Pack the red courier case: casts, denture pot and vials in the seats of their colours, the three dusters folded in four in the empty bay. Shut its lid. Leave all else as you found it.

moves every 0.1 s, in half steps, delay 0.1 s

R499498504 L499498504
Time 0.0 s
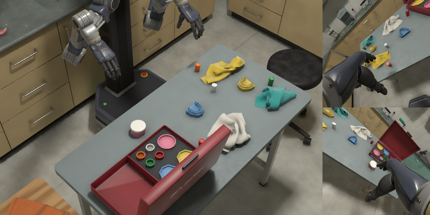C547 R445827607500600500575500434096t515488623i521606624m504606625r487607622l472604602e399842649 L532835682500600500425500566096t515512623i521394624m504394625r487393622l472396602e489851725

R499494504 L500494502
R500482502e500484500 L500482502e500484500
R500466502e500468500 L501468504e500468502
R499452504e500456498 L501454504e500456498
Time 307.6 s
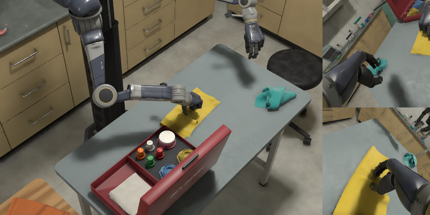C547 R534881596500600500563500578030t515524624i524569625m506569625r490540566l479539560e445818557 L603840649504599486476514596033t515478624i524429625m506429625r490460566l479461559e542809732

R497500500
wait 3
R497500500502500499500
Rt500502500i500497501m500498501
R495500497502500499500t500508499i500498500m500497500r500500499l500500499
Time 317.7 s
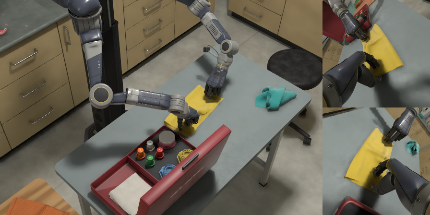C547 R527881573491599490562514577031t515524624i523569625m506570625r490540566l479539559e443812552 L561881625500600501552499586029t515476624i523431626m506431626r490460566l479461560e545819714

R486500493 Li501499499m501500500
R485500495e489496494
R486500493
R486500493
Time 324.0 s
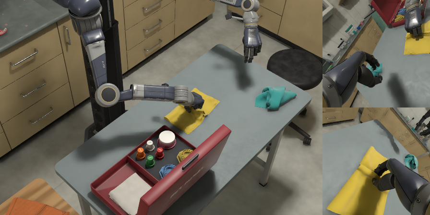C547 R535881596499600500560500580001t516542622i523559625m506558624r490543556l478541551e448817557 L600843645501599486493514599030t515476624i524431626m507431626r490460566l479461560e545807730

R497476500i499491497
R497468500t501514494e499486487
R499462498e500482484 L497496500
R499458498m499492497e501482486
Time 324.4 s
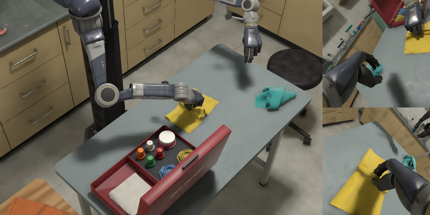C547 R535876596499600500560500580001t516542622i524558625m507557624r490543556l478541551e448815556 L600843645501599486493514599030t515476624i524431626m507431626r490460566l479461560e545807730

R497452497e501482486
R496448498i498491497e500482484
R497446497e501480486
R497448497e501480486 L497498500
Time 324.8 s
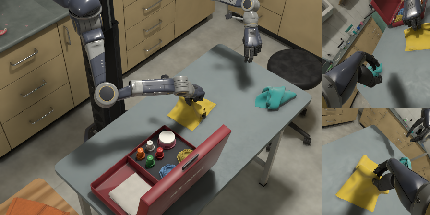C547 R535866596500600500560500580001t516542622i524558625m506557625r490543556l478541551e448811552 L600842645501599486493514599030t515476624i524431626m507431626r490460566l479461560e545807730

R496446495500504500500t501515494e500478484
R493446495500506500500e497480484
R493442492500506500500m499492496e495478486
R492442491500506500500i499490497e495478486
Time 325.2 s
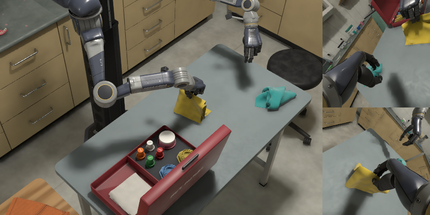C547 R535855595500600500562500579001t516542622i523558625m506557625r490543556l478541551e448807549 L600842645501599486493514599030t515476624i524431626m507431626r490460566l479461560e545807730

R492444491500508500500m500491496e495478486
R492450494500508500500e497480487
R493458495500506500500e498482489
R495468494500506500500t501516494e498486491
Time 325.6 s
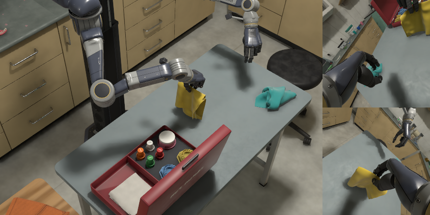C547 R534842593500600500566500575001t516541622i524557625m507556625r490543556l478541551e447802546 L600842645501599486493514599030t515476624i524431626m507431626r490460566l479461560e545807730

R496482495
hold
Rt501517493i498490496m499490495
hold
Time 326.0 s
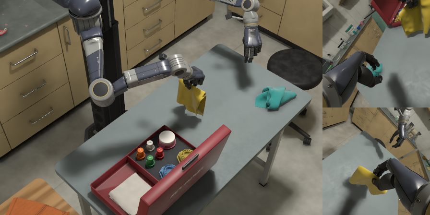C547 R533838592500600500568500573001t516542623i524557625m507557625r490543556l478541551e446800545 L600842645501599486493514599030t515476624i524431626m507431626r490460566l479461560e545807730

hold
hold
hold
hold
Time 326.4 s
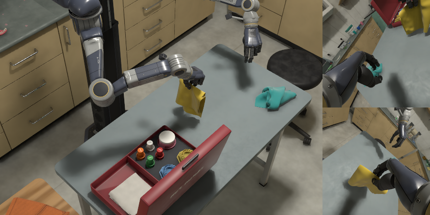C547 R533838592500600500568500573000t516542623i524557625m507557625r490543556l478541551e446800545 L600842645501599486493514599030t515476624i524431626m507431626r490460566l479461560e545807730

hold
hold
hold
hold
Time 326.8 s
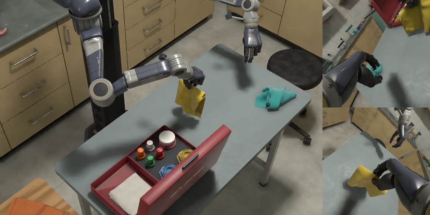C547 R533838592500600500568500573000t516542623i524557625m507557625r490543556l478541551e446800545 L600842645501599486493514599030t515476624i524431626m507431626r490460566l479461560e545807730

hold
hold
hold
hold
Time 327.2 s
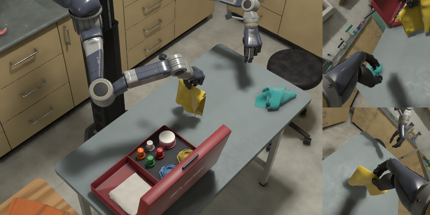C547 R533838592500600500568500573000t516542623i524557625m507557625r490543556l478541551e446800545 L600842645501599486493514599030t515476624i524431626m507431626r490460566l479461560e545807730

hold
hold
hold
R487484488500510500500
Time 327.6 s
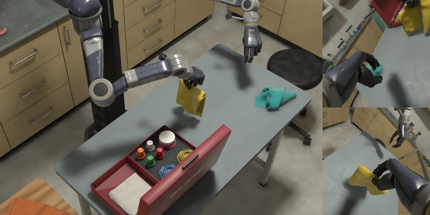C547 R533838592500600500568500573000t516542623i524557625m507557625r490543556l478541551e446800545 L600842645501599486493514599030t515476624i524431626m507431626r490460566l479461560e545807730

R475468474500520500500
R463454464502524499500i497490496
R456448456500524500500
R454454450500524500500e444480485
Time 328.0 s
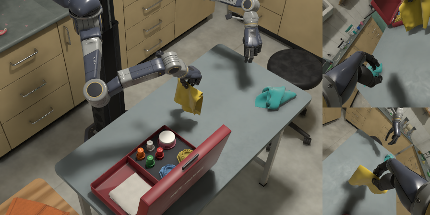C547 R529832588500600500577500564000t516542623i524557625m507557625r490543556l478541551e440799543 L600842645501599486493514599030t515476624i524431626m507431626r490460566l479461560e545807730

R454464450500526500500e440484489
R451480450500528500500e436496497
R448492450500528500500e433502503
R447498448501530502500
